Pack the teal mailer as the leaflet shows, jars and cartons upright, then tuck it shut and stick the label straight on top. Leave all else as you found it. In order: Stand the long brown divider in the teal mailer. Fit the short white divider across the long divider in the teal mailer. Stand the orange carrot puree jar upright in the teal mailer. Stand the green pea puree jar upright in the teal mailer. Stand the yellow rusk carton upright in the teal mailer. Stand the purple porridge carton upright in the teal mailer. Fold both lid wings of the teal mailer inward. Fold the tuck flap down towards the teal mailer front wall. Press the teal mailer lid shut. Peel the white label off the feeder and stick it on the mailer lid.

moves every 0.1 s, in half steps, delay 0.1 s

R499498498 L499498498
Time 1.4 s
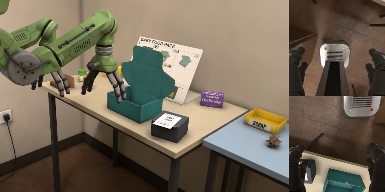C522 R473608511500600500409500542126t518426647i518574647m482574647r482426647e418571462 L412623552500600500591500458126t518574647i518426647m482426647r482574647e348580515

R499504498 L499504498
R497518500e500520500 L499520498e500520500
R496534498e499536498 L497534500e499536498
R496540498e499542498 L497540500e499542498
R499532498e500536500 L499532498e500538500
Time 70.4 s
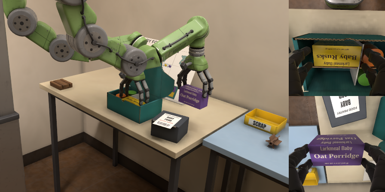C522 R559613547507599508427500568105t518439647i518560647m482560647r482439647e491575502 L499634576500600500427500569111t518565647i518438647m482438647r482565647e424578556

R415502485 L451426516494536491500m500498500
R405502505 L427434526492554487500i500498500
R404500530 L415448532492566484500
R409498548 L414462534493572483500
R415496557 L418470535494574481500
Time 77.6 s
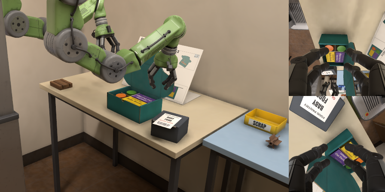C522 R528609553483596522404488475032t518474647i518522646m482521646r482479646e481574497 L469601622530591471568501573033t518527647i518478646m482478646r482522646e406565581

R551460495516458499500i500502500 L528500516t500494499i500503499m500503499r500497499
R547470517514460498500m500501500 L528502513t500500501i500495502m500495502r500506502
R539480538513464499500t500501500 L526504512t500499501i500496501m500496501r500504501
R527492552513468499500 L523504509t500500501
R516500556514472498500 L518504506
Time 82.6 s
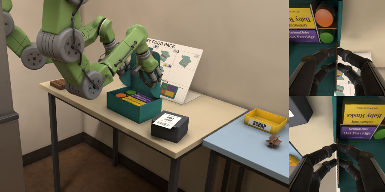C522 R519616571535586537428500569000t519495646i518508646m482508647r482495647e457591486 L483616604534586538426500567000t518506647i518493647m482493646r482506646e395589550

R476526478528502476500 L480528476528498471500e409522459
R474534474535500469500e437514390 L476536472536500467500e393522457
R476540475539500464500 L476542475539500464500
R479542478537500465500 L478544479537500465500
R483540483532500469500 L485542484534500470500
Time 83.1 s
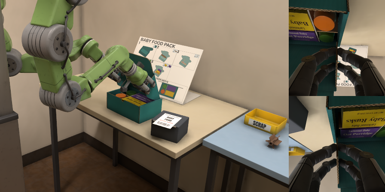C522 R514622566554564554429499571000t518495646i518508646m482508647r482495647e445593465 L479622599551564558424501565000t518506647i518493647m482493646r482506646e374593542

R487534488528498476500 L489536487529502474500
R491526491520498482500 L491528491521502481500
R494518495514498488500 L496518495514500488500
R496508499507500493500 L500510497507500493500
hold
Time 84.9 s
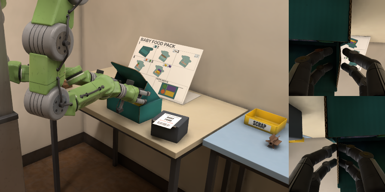C522 R511630563564538567429498570000t519495646i518508646m482508647r482495647e440593452 L476630596562537569425502566022t518520646i518482647m482483646r482519646e363595541

L485492484t500498500
L470484473500498500500
L451480489500490500500
L437480516500480500500
L437478546499474502500
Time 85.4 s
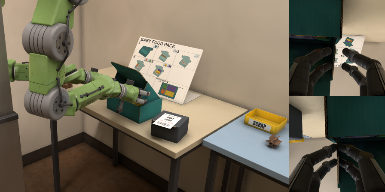C522 R511630563564538567429498570000t518495646i518508646m482508647r482495647e440593452 L467626594557538573420502561023t518518646i518479647m482481647r482518646e355593541

L446470567498474503500m500501500
Rm500473485r500522488 L466446574491484509500i500505499
L487420569485496514500i500502500
L507404552480502518500
L526402529476506520500
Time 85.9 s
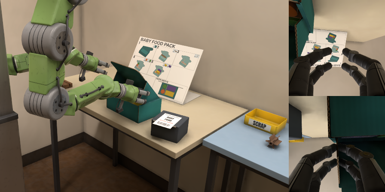C522 R511630563564538567429498570000t518495646i518508646m482509647r482496647e440593452 L459610611545550574414500551020t518518646i518482647m482482647r482518646e361591536

L550416492474508523500
L568434460472508524500
L578444443470508525500
L583448439468510524500
L585450443468510524500
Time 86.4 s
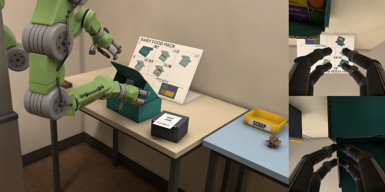C522 R511630563564538567429498570000t518495646i518508646m482509647r482496647e440593452 L474594603537573557418497558020t518518646i518482647m482482647r482518646e385588546

L583452447468510524500
L564474435470510520500
L538504424472508519500
L502534425475508517500
L475552435479508512500
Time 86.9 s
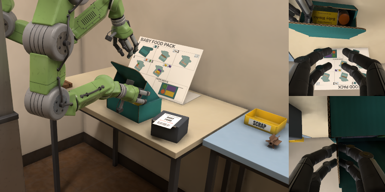C522 R511630563564538567428498570000t518495646i518508646m482509647r482496646e440593452 L490590583523593530425498566020t518518646i518482647m482482647r482518646e411573551

L466552451485506507500
L470540466491502506500
L477530474495502504500
L481526479
R500496500 L481526479501500498500i500499500
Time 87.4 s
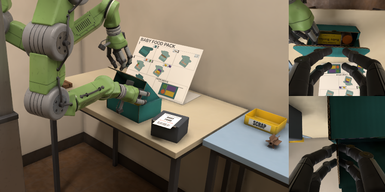C522 R511630563564538567428498570000t518495646i518508646m482509647r482496646e440593452 L483600574520595522427500568019t518518646i518483647m482482647r482518646e405577548

L480528480506500495500
Ri500479489m500472484 L482534484511500491500
L485534487514500488500
L488534489514500488500
L492532494515500486500
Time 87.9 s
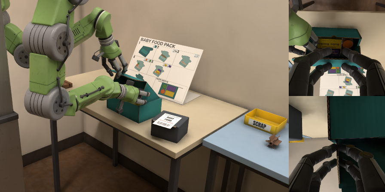C522 R511630563564538567429498570000t519495646i518508646m482509647r482496647e440593452 L479608570528591531427500568020t518518646i518482646m482482646r482518646e393586545

L495522496
hold
Lr500500501
hold
hold
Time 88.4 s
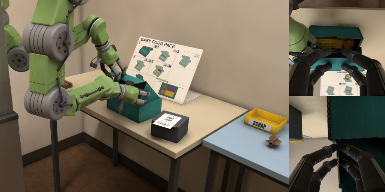C522 R511630563564537567429498570000t519495646i518508646m482509647r482496647e440593452 L479611570532588534427500568020t518518646i518482646m482482647r482518647e390588544

Ri500480490m500473485r500521489
Rt500508496i500490496m500486494r500510495
Rt500499500i500500501m500499500r500501500
Ri500501500m500501500r500499500
Rt500499500i500502500m500501500r500499500
Rt500499499i500502499m500502499r500498499
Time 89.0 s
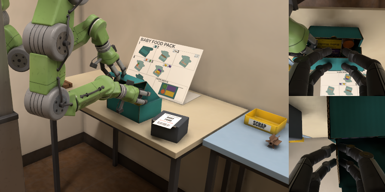C522 R512630563564537567429498570001t519492647i518509647m482511648r482494647e440593452 L479611570532588534427500568020t518518646i518482646m482482647r482518647e390588544

Rt500498499i500503499m500503499r500497499
Rt500491499i500509500m500508499r500489499
Rt500486500i500514500m500512499r500485500 Lr500501500
Rt500483500i500517500m500516500r500481500
Rt500487500i500513500m500512500r500485500
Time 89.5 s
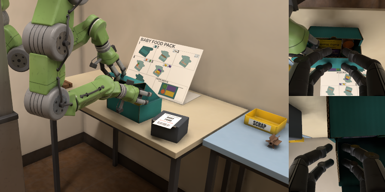C522 R511630563564538567429498570027t519479646i518522646m482522646r482480646e440593452 L479611570532588534427500568020t518518646i518482646m482482647r482517647e390588544

Ri500507500r500491500 L499500502
hold
hold
hold
R490494490 Lr500502500
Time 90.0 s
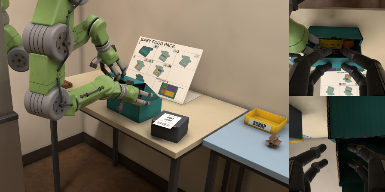C522 R511630563564538567429498570042t519471646i518529646m482529647r482471646e440593452 L479611570532588534427500568020t518518646i518482646m482482647r482517646e390588544

R476486475
R484480457500506500500
R508480441500516500500
R542482442499524502500
R571484453496526502500 Lm500499500
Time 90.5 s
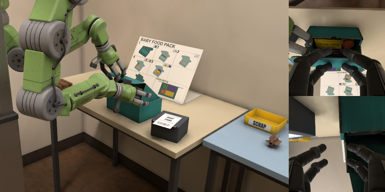C522 R513626551570538560436497577042t519471646i518529646m482529647r482471646e436589445 L479611570532588534427500568020t518518646i518482646m482482646r482519646e390588544

R586480476491520509500
R591470504485508517500
R589464530481498523500 Lr500500501
R583466553473492530500
R566474573469488537500 Lr500500501
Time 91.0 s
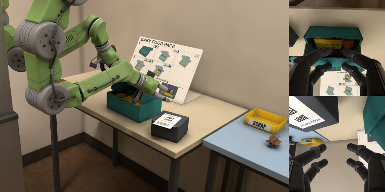C522 R536619554565558549441499581042t519471646i518529647m482529647r482471646e443593468 L479611570532588534427500568020t518518646i518482646m482482646r482518647e390588544

R528490592468488541500
R493508601467488543500
R471514605466488544500
R458516603467488545500 L497500500501500498500
R450516597470486542500
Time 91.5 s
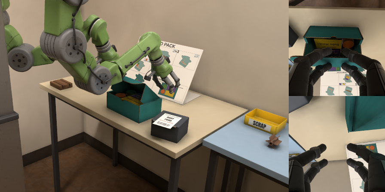C522 R535622580531590532432497574042t519471646i518529647m482529647r482471646e470585501 L479611570532588535427500568020t518518646i518482646m482482646r482518647e389588544

R448520593472488542500
R445530589475488538500
R452542576479490532500
R465560551485492524500
R478570524491496516500 Lr500501500
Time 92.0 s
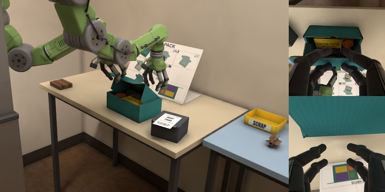C522 R522633601499599512427491568042t519471646i518529646m482529647r482471646e482568528 L479611570532588535427500568020t518518646i518482646m482482646r482517647e389588544

R486560499
R490542490502500501500 L500506497502500497500
R493520490 L498520499513500489500
R496504495 L499532502521498481500m500501500r500502500
L500540503529500474500
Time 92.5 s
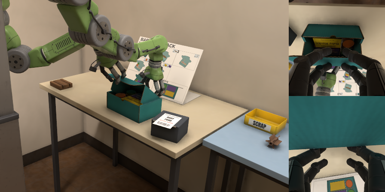C522 R519642601495599511427489567042t519471646i518529646m482529647r482471646e482569529 L479614570538582542426499568020t518518646i518482646m482482646r482517646e383591543

R498502496 L504546508530500472500m500500501r500502501
L507548510529500474500m500499501r500502501
L509550514525500476500t500497499i500505499m500504500r500496500
L513552517518500481500t499493498i500510497m500508499r500491498
Rt500500501 L514552518514498488500t499492497i500512495m500510498r500489497
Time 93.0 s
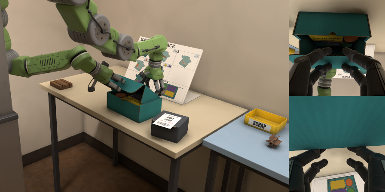C522 R520641601496599512427489568042t518471646i518529647m482529647r482471646e483568529 L481623572556557560427499568017t519517646i518483647m482484644r482516644e370594545

L518544520506498492500i500511496
L513530517t500499500i500502499m500503500r500497500
L506520512t500507503i500490504m500490504r500509504
L504512508500500500500m500487506r500512505
L500502500m500485506r500513505
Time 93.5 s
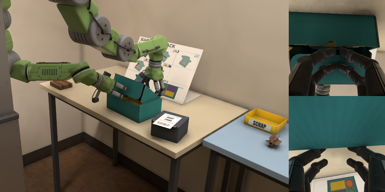C522 R519642601495599511427489568042t518471647i518529646m482529647r482471646e483569529 L484631576558553563426500568015t518516646i518486646m482487645r482513645e371595544

R498492496t501500499 L498496496m500488504r500510503
R498470496 L499496494m500490503r500504501
R494446488500500497500 Li500499500r500499500
R481432472499500494500 Lm500494501r500497499
R470428453496500492500 L501498498m500496501
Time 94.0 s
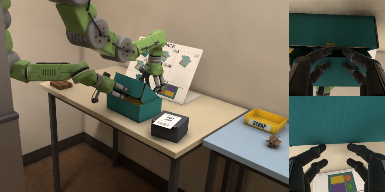C522 R518632599497599511427491568042t519471646i518529646m482529647r482471646e480571525 L483631575558553563426500568020t518518647i518482647m482479648r482520648e371595544

R462426443495500489500 Lm500497500r500498499
R462430443495500489500t499500500e464504457 Le503502500
R465438445496500492500e468494459 Lm500499500e503504500
R468454452495500494500
R474488461496500495500 Lm500500501
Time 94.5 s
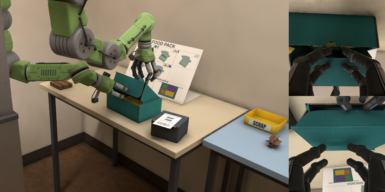C522 R508615584506599509427499568042t518471646i518529646m482529647r482471646e470573513 L483631575558552562427500568020t518518647i518482647m482479647r482519647e371596544

R480512473 L500502500498500503500m500500501
R486520482 L497508498494500505500m500501500
R489518487 L495512494491500509500
R488518489 L493514493490500510500m500501500
R490514490 L491512491490498507500m500501500
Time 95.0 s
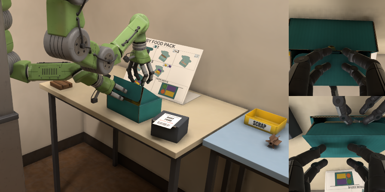C522 R505618580507599508427500568042t518471646i518529646m482529647r482471646e467576508 L482634574555559559427499568020t518518647i518482647m482480647r482519647e371596544

R493512493 L490506490493498507500m500501500
R495510494 L491502489494500505500
R495510494 L493502493m500502500
R495512494 L495504494499500502500
R495512494 L495506494
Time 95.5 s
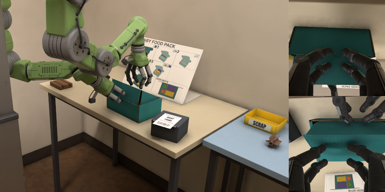C522 R504621578507599508427500568042t518471646i518529646m482529647r482471646e466578507 L480635572552564556427500568020t518518647i518482647m482482647r482519647e371595544

R494514491i500500501 L496508495
R494516491 L498508499
R493512493 L500506500
R495506496 L498504499
hold
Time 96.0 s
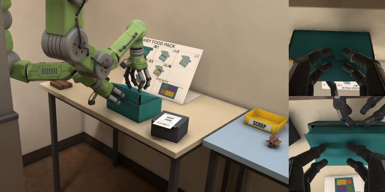C522 R503624577507599508427500568042t518471646i518529647m482529647r482471646e465579505 L480637572552564557427500568020t518518647i518482647m482482647r482519647e371596544

hold
hold
R498504496 L493494490
R496510495 L485488484
R493518493 L476484478
R491524491 L468482477
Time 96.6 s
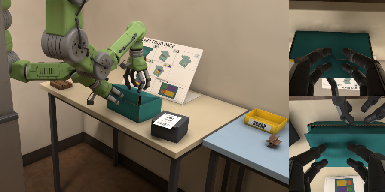C522 R502625577507599508427500568042t518471646i518529647m482529647r482471646e464580504 L478636569552564556427500568020t518518647i518482647m482482647r482519647e368595545

R491528491 L461474482
R493530493 L457470491
R495528494i500501500 L454468502
R496524495 L458470507
R498520496 L474482506
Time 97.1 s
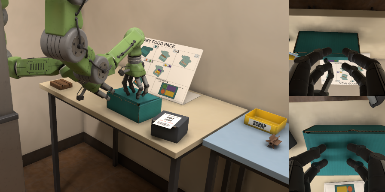C522 R501633575507599508427500568042t518471646i518529647m482529647r482471646e463583502 L467629567552564556427500568020t518518647i518482647m482482647r482519647e358593548

R498514496i500501500
R500508497 L500498500
R500504497
hold
hold
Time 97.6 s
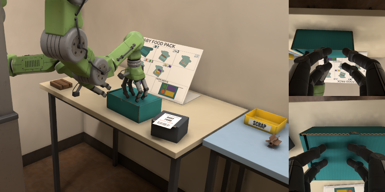C522 R500635575507599508427500568042t518471646i518529646m482529647r482471646e463584501 L465627568552564556427500568020t518518647i518482647m482482647r482519647e358592548

L498500499
Rt501500501
hold
L500500497
Ri500501501
Rt500499500
L500500500
R500500497t500503500i500498501m500497500r500502500
R500478497t500504499i500496499m500495499r500504499
R502450501500500500500t500511497i500486496m500486496r500514496
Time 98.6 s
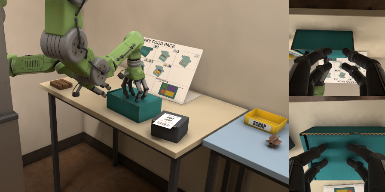C522 R500635575507600507427500568040t519473647i518528647m482528647r482472646e463583501 L465627568552564556427500568020t518518647i518482647m482482647r482519647e358592548

R510424517499500502500t500517495i500476492m500477493r500523493
R523416534496500502500t500516495i500478493m500478493r500522493
R537432559494500505500t500494502i500508503m500508503r500492503
R549456580493500507500i500516506
R553478588494500505500
